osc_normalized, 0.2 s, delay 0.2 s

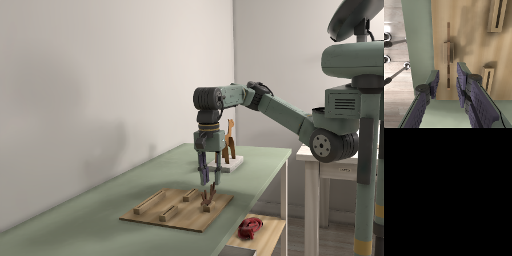R 517 255 101, 0 -1 -100, 98 22 0, 28. Base. Camera -103 1152 452, 60 -78 -17, -80 -60 -4

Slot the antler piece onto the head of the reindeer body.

[0.001, -0.001, -0.093, 0.003, -0.005, 0.000, 0.72, 0.000, 0.000, 0.000]
